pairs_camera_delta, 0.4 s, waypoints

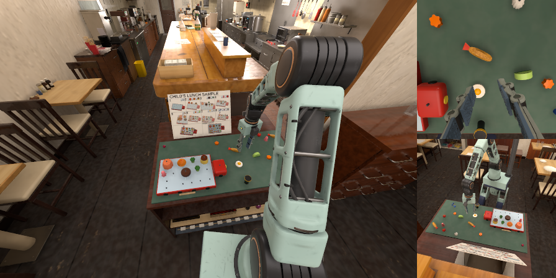R 199 42 779, 0 71 71, 92 -28 28, 47. Base. Camera 707, 0 -70 -71

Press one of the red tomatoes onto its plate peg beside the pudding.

position x=+148 y=-28 z=+33 rotation rx=+0.1 ry=-2.7 rz=-3.4 | base forward=+0 left=+0 turn_left=+0.0
